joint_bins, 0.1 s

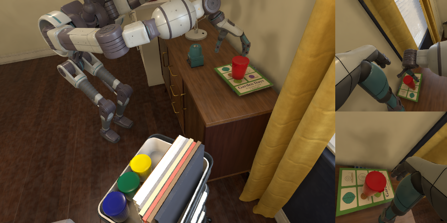R joints 136 7 -86 61 71 -70 42, 967 142 209, 1 1 -100, 97 25 1, 112, tips 21 -8 153, 30 125 154, 6 124 154. L joints 145 44 -56 106 69 -104 52, 713 179 516, 26 0 -97, -97 0 -26, 119, tips 22 14 152, 30 -130 154, 6 -130 154. Torso joints 270. Camera 1248 -816 763, -42 57 -71, 84 53 -8

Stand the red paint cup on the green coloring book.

131 138 128 142 130 125 132 240 128 128 128 128 128 128 128 128 128 129 127 128 127 128 127 128 255 128 128 128 128 128 128 128 128 128 125
